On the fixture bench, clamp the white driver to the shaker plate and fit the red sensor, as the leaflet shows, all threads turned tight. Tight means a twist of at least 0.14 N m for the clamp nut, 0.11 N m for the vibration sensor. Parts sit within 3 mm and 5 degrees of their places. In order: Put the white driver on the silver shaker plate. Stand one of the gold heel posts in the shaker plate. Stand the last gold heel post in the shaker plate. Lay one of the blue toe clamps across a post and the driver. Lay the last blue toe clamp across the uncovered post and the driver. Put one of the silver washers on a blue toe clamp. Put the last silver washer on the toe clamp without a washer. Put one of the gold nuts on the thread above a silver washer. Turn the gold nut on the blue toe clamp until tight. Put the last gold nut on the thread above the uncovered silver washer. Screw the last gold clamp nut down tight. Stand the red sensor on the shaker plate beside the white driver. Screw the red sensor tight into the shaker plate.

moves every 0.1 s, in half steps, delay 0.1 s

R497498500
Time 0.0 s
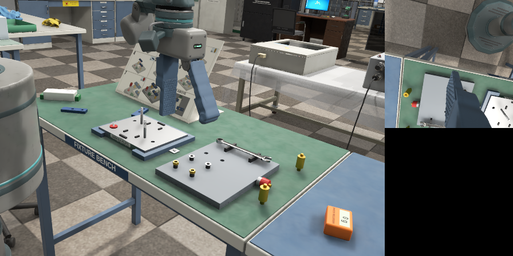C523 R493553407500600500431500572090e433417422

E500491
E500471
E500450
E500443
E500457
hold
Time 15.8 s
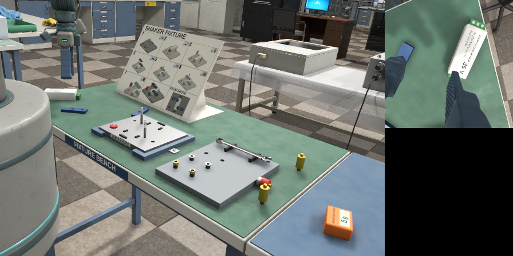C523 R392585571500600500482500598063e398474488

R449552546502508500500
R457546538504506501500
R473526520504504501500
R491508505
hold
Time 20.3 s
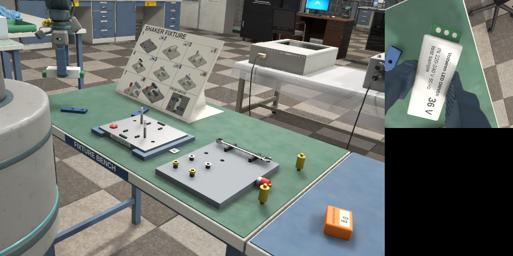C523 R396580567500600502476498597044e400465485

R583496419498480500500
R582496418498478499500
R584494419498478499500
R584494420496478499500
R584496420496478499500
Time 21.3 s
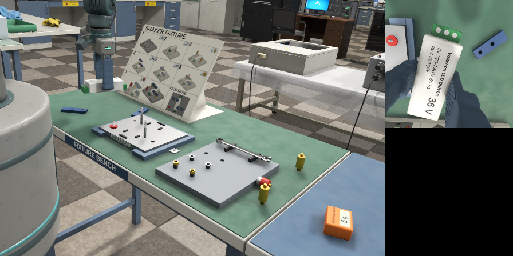C523 R439580527499600500440499580044e425441469

R582494422498480499500
R583496420498482499500
R583498421498484499500
R579506423499486499500
R563526438499488499500
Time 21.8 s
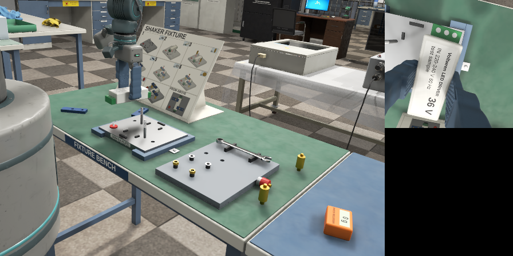C523 R460581507499600500428499570044e439437460

R544544457499492499500
R523534478499496499500
R507512490
hold
hold
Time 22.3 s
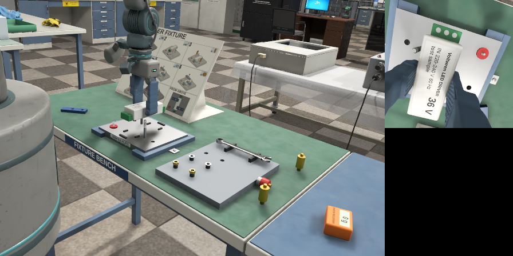C523 R467587502500600500425500567044e444440461

hold
hold
R500498500
hold
hold
hold
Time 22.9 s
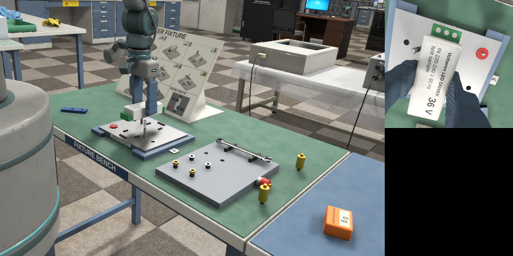C523 R466588502500600499425500567044e444440461

R500524503
R500550508
R500558506
R500542500
R499526496
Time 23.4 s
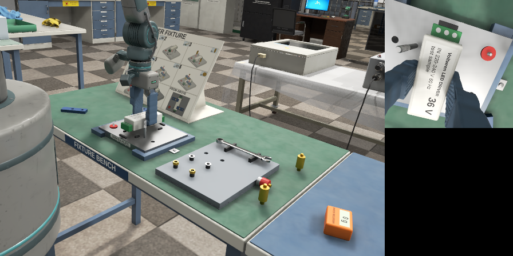C523 R467598504499600499425500567044e447449466

R499516496
R500506497
hold
hold
R500500497500500503510
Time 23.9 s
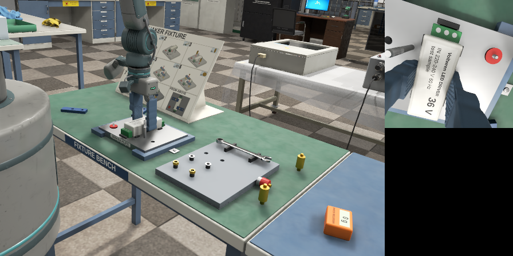C523 R467600503500600500425500567044e447450467

R500500497500500503509
R500500497499500501500
hold
hold
hold
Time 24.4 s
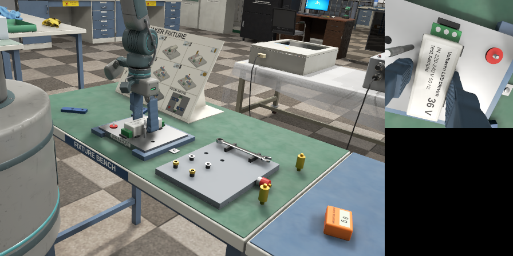C523 R467601503500600500425500567053e447451467

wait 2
R499498499
R497490500
R497460500
R502426496503500497483
R516408482510504493500
R533412465516508491500
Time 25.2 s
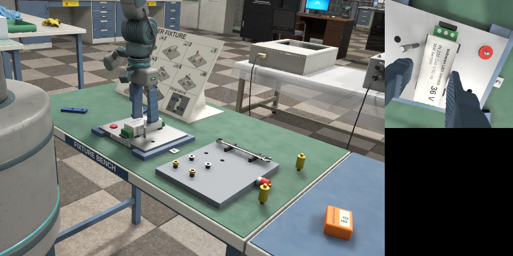C523 R467589503502600503426499567053e445441461

R553440443517514489500
R566468428516518488500
R572488420515520487500
R573494418516520485500
R576496417517520483500
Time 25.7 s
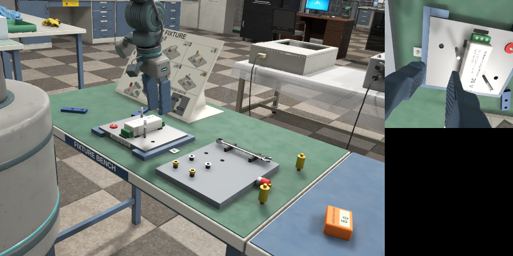C523 R485580483516597518438495578036e451430445

R577496415517520480500
R581494415518520478500
R581494412516522475500
R578496415515522474500
R578496416512522472500
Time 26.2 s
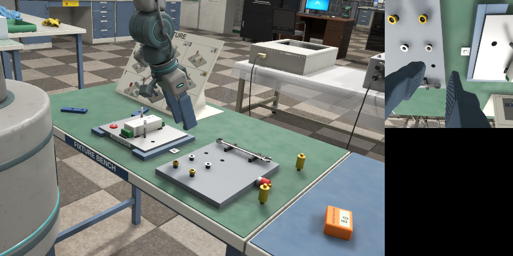C523 R504580464536589527451493587036e463430433

R577496416511522472500
R576496414510522470500
R575496414509520469500
R577496415505520470500
R577496415504520470500
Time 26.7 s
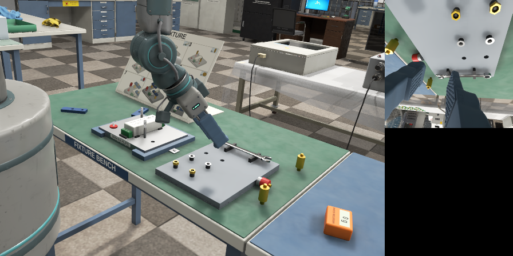C523 R524579442561575526465495594036e476437422

R576498416503522470500
R577512420502520472500
R574528430500516476500
R558552455499510482500
R539564482500506488500
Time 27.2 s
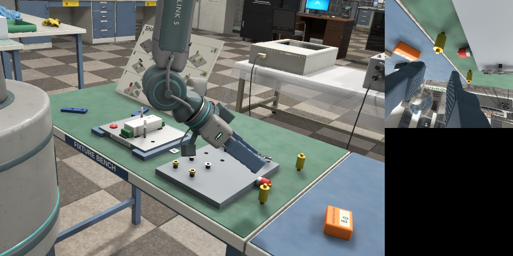C523 R543584424578559518478499598036e491452412

R518546499
R506518501
hold
hold
hold
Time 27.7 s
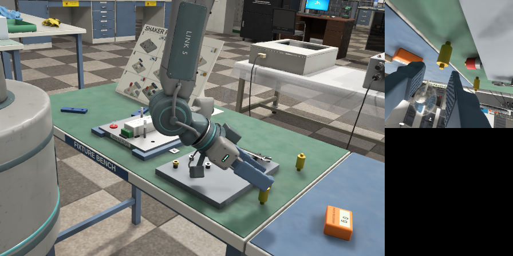C523 R545591423580557517480500598036e495459413

hold
R495498503
hold
hold
hold
R508516499
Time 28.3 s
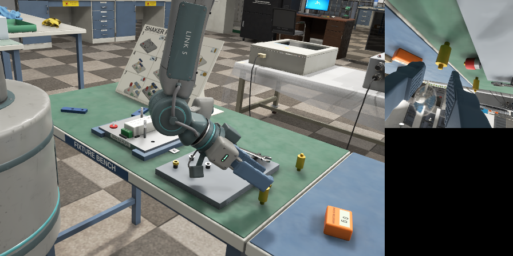C523 R545591424580558517480500598036e495459413

R518534499
R520540500
R514530499
R509516497
R505506497500500498500
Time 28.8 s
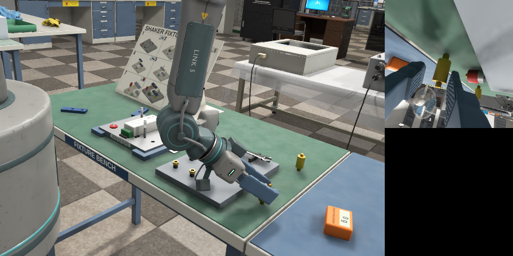C523 R550599424580558517480500598036e499468413

hold
hold
hold
R498498500500500500475
hold
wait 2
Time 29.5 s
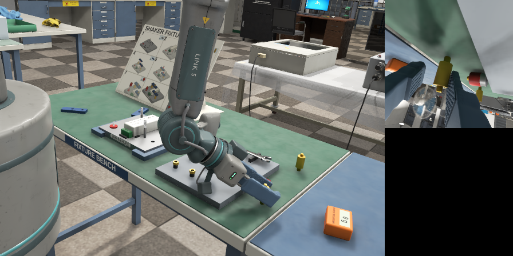C523 R550600423580557517480500598030e499468412

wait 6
R496496499
hold
hold
hold
R496472501
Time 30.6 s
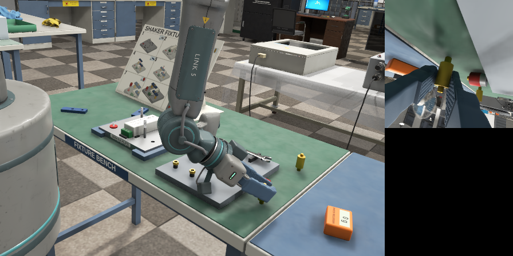C523 R550599423580557517480500598019e499468412

R491452507
R464446530498494502500
R438456556497488506500
R418472571498484508500
R412486577498482510500
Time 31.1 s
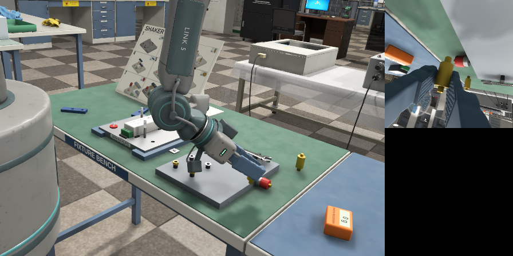C523 R539589433577560522473500596019e492456420

R412496578497480510500
R412498579497480510500
R412498579497478508500
R411498579497478507500
R411496576497476507500
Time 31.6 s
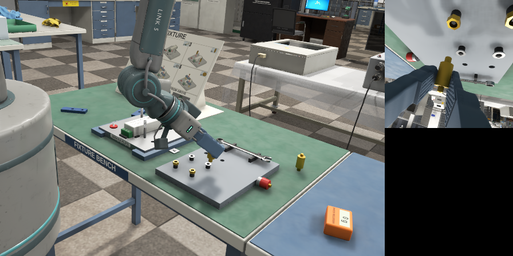C523 R515589455566567534455500589019e481453437

R412496579499476506500
R412496577500476504500
R412498578498476503500
R410498578498474503500
R414500576499474502500
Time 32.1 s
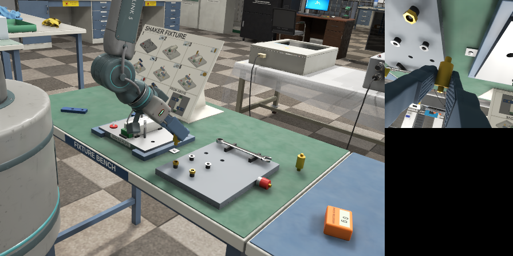C523 R494589474556570544438500579019e466451454

R425510566500476503500
R438522552500480503500
R464518529
R487506510500496500500
hold
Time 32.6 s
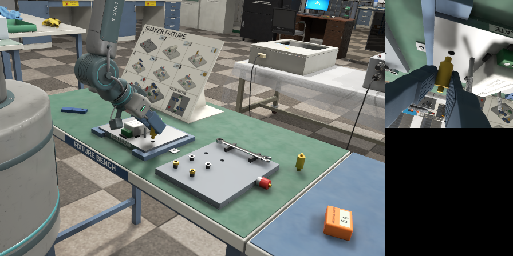C523 R481593486549571551428500570019e457454464

R501496496
hold
hold
R501498496
hold
hold
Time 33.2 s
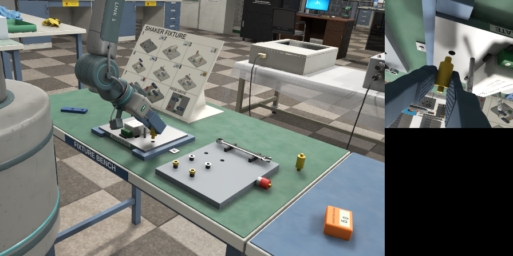C523 R482593485549571551428500570019e458454463

R500496497
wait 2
R496506501501500501500
R496514504
R496514504
R499508501
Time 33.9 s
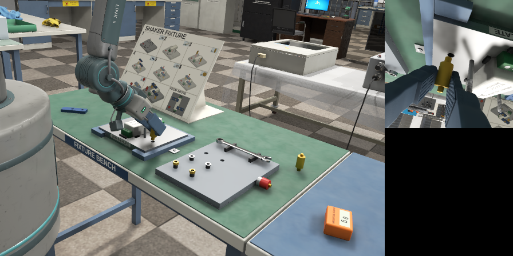C523 R481595486549571551428499570019e458457465

R499502499499500501500
R501500499
R503498500501500499500
R503500500504500496500
R500500497510500490500
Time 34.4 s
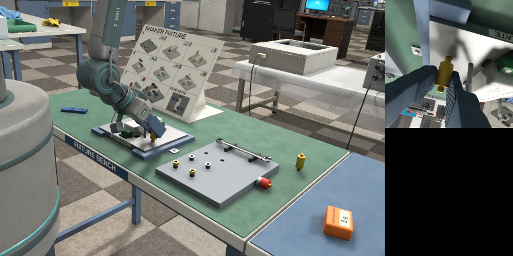C523 R482596486549570552428499570019e458458465

R497502494515500484500
R496506493515500484500
R496506493512500487500
R497502494508500491500
hold
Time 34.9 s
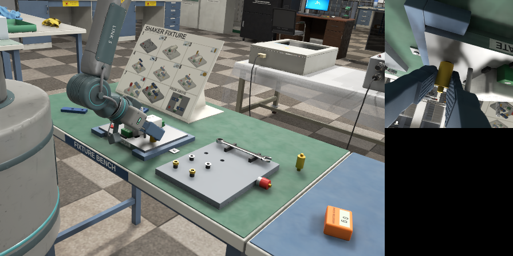C523 R481598486556558559428499569019e460470470

hold
R500498497500500500510
R500498497500500500509
hold
hold
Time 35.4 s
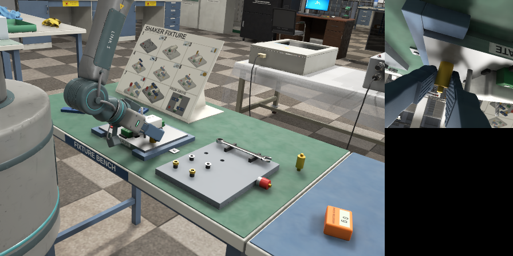C523 R481598486556557559428499569028e460471471

hold
hold
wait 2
R499498499
R497490500
R499458501
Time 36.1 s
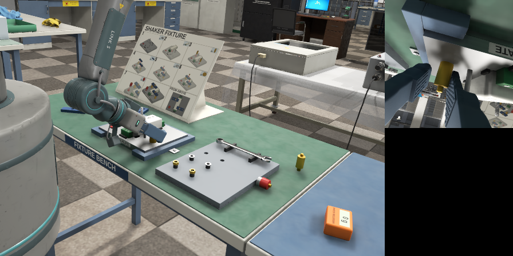C523 R481597486556558559428499569028e460470471

R508426500503502500508
R541418492504508498500
R574434483504514498500
R598460475504518498500
R609482471503520500500
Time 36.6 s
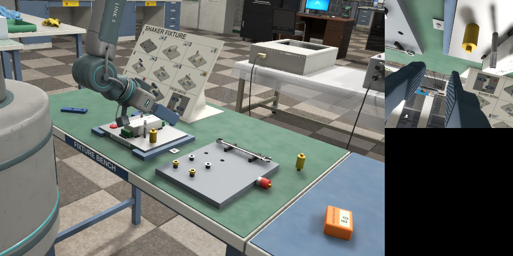C523 R496581482563556555435498576036e463453458

R612496470500520500500
R611498470499520502500
R609498469499518502500
R608498469499518502500
R608498470497516501500
